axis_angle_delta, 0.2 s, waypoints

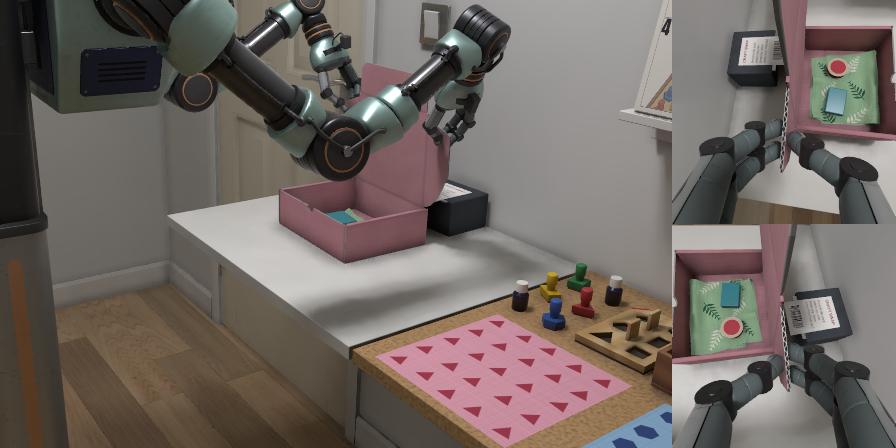R 631 -155 226, 17 50 -85, 98 -9 15, 0, tips 0 -7 145, 12 7 147, -12 8 146. L 632 150 226, 17 -49 -85, -99 -8 -15, 0, tips 0 11 145, 12 -7 147, -12 -6 146. Base. Camera -291 -1184 561, 52 78 -35, 84 -55 3

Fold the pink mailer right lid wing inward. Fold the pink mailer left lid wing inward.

right position: 0.0 -0.1 0.1; thumb: 0.0 1.3 -0.7; index: 0.0 -1.1 -0.5; middle: 0.0 -0.9 -0.4
left position: 0.0 0.0 0.0; gripper: 0.0; thumb: 0.0 -1.6 -0.6; index: 0.0 0.7 -0.4; middle: 0.0 1.2 -0.4
base: 0.0 -0.1 0.0
